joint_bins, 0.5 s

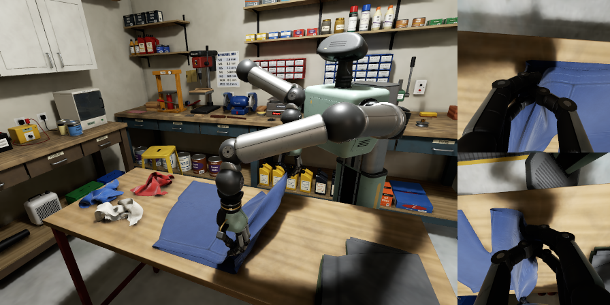R joints 120 5 -99 128 -67 20 77, 313 29 997, 0 0 -100, -73 69 0, 0, tips 0 1 140, 23 -3 141, 0 17 148, -23 2 144. L joints 105 26 -124 67 -70 23 -93, 655 261 917, 0 -1 -100, 72 -70 0, 0, tips 0 0 140, 23 3 141, 0 -16 147, -23 -2 143. Torso joints 716. Base. Camera 830 807 1463, -29 -88 -37, -94 33 -5

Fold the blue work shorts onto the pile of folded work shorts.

142 151 128 124 123 148 103 0 128 128 128 128 128 128 128 128 128 128 128 128 132 120 128 118 123 136 125 0 128 128 128 128 128 128 128 129 128 128 129 128 129 128 128 128
